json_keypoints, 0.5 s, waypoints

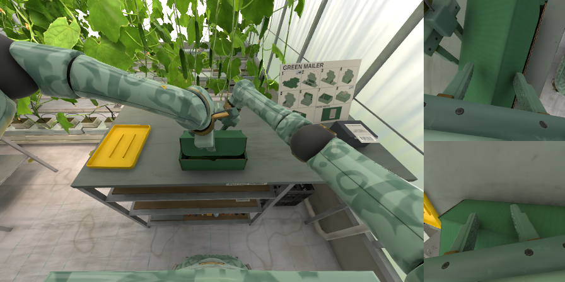R 608 -10 65, -10 52 -85, 1 -85 -52, 50. L 480 -1 149, 38 -21 -90, -92 0 -39, 63. Base. Head 0 49. Camera 150 0 515, 66 0 -75, 0 -100 0
{"right": {"points": [619.4, -71.9, 166.6, 607.4, 20.2, 82.9, 608.5, -39.5, 46.3]}, "left": {"points": [434.3, 23.4, 257.5, 442.1, -1.3, 133.2, 518.3, -1.2, 165.6]}, "base": [0.0, 0.0, 0.000], "head": [-0.001, 0.849]}

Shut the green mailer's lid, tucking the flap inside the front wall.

{"right": {"points": [617.9, -72.2, 166.8, 606.2, 19.6, 82.7, 607.1, -40.2, 46.4]}, "left": {"points": [433.4, 23.5, 233.7, 448.4, -1.3, 111.2, 517.8, -1.2, 143.6]}, "base": [0.1, -0.5, 0.000], "head": [0.004, 0.849]}
